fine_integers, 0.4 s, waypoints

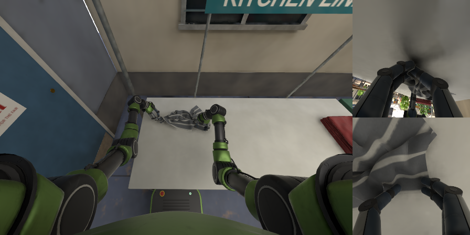R 568 -196 798, -2 -4 -100, -32 -95 4, 40, tips 0 -29 145, 12 28 147, -12 28 147. L 648 145 803, -29 -50 -82, 93 -36 -12, 0, tips 0 5 145, 12 -2 146, -12 -3 148. Base. Head 0 55. Camera 107 0 1593, 57 0 -82, 0 -100 0
56840,-19636,79832,30607,-5066,-151,4035,0,-2936,14541,1152,2801,14706,-1151,2819,14682,64836,14516,80311,22633,16152,-8084,0,0,501,14541,1152,-231,14638,-1151,-345,14804,0,0,0,-1,9596

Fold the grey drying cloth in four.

56787,-19636,79336,30589,-5288,-127,3814,0,-2711,14573,1152,2534,14710,-1151,2579,14679,64848,14524,80302,22633,16151,-8089,0,0,-1141,13707,1152,897,14102,-1151,1186,14073,-46,-72,-7,-7,9569
